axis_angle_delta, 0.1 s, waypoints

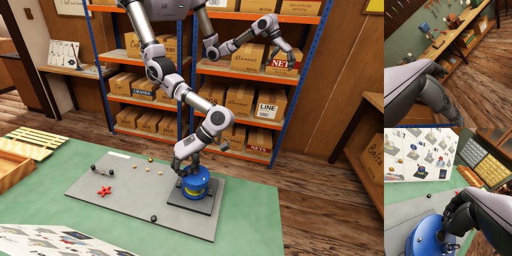R 447 -410 129, -2 -4 -100, -67 -74 4, 11, tips 13 33 124, 22 59 124, 5 59 125, -12 42 57, -28 39 51. L 531 326 354, 0 0 -100, -100 0 0, 96, tips 15 12 123, 26 -105 124, 5 -106 125, -16 -106 122, -40 -102 103. Base. Camera 708 -795 612, -45 71 -55, 83 55 4

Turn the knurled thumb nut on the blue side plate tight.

right position: -0.1 0.0 0.0; rotation: 0.01 0.04 -1.00 18.0; gripper: 0.0; thumb: 0.1 0.0 0.0; index: 0.0 0.1 0.0; middle: 0.0 -0.1 0.0; ring: 0.0 -0.1 0.1; little: 0.0 0.0 0.1
left position: 0.0 0.0 0.1; rotation: -0.87 0.50 -0.01 0.1
base: 0.0 0.0 0.0
